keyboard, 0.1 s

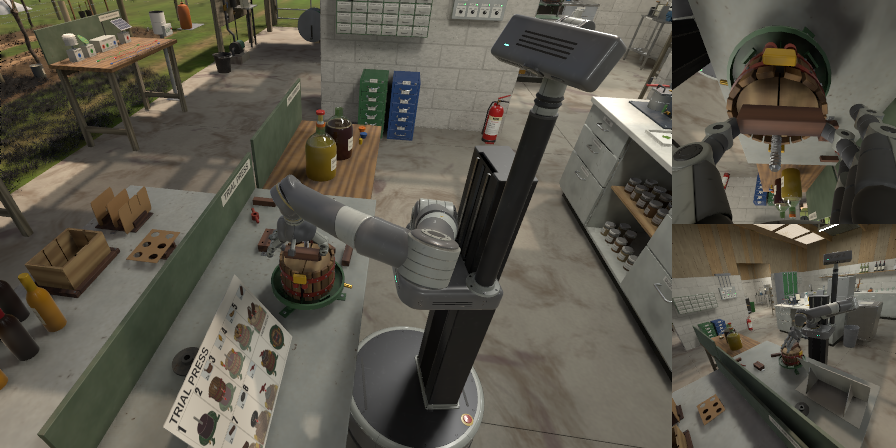R -99 789 902, 3 94 34, -99 -2 14, 105, tips 0 -69 176, 30 95 176, 0 59 178, -30 103 174. Base. Camera 1790, 1 61 79, 100 -1 0

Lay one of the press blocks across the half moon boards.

> d1 x15
